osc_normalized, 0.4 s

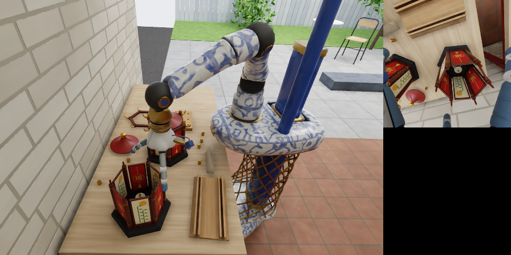R 474 316 240, 0 -2 -100, 87 49 0, 142, tips 0 -108 129, 95 54 130, -95 54 130. Base. Camera 485 822 765, -16 -79 -60, -99 17 4

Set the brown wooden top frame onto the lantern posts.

[0.008, -0.042, 0.001, 0.000, 0.000, 0.000, -1.00, 0.000, 0.034, 0.024, -0.034, -0.013, 0.021, 0.034, -0.013, 0.021, 0.000, 0.000, 0.000]
